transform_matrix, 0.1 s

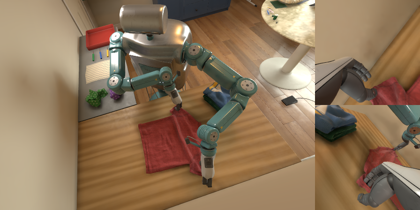R 304 193 27, -13 -15 -98, 63 75 -20, 32, tips 15 23 124, 21 70 125, 4 70 125. L 639 453 28, 15 7 -99, -91 -39 -17, 32, tips 15 -23 124, 21 -70 125, 4 -70 125. Base. Camera 789 379 818, -46 -30 -83, -39 91 -12
right matrix: -0.764 0.632 -0.129 0.304 0.645 0.749 -0.148 0.193 0.003 -0.196 -0.981 0.027; gripper: 0.032; thumb: 0.015 0.023 0.124; index: 0.021 0.070 0.125; middle: 0.004 0.070 0.125
left matrix: 0.397 -0.905 0.151 0.639 -0.918 -0.392 0.067 0.453 -0.001 -0.165 -0.986 0.028; gripper: 0.032; thumb: 0.015 -0.023 0.124; index: 0.021 -0.070 0.125; middle: 0.004 -0.070 0.125
base: 0.000 0.000 0.000

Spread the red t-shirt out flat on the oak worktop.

right matrix: -0.764 0.630 -0.136 0.301 0.645 0.748 -0.157 0.190 0.003 -0.208 -0.978 0.028
left matrix: 0.397 -0.904 0.158 0.643 -0.918 -0.391 0.072 0.454 -0.003 -0.173 -0.985 0.029; gripper: 0.031; thumb: 0.015 -0.024 0.124
